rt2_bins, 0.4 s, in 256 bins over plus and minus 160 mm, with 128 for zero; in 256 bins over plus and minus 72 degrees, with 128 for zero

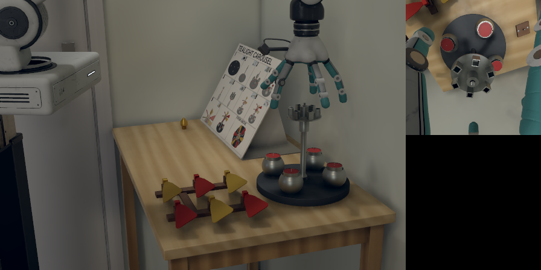R 679 178 1013, 0 0 -100, 77 64 0, 158, tips 0 -90 146, 112 -37 130, 53 73 147, -52 73 147, -113 -36 129. Base. Camera 655 -1158 1357, -16 94 -31, 99 16 -3

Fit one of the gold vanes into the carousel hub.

0 112 129 132 128 128 138 28 128 139 128 128 128 128 122 120 128 133 120 128 128 128 128 128 128 128
